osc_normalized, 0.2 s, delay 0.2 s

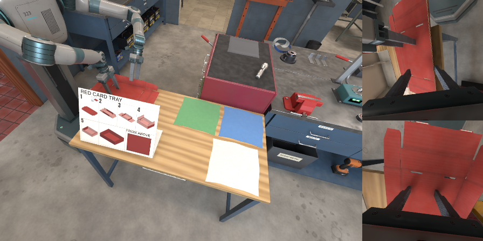R 510 23 817, 18 3 -98, -18 98 0, 79. L 592 154 872, 11 -56 -82, -15 81 -57, 80. Base. Camera 1264 -616 1650, -21 59 -78, 90 43 8

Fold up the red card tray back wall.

[0.000, 0.000, 0.000, 0.000, 0.000, 0.000, -0.23, 0.016, -0.076, -0.031, 0.000, 0.000, 0.000, -0.25, 0.000, 0.000, 0.000]
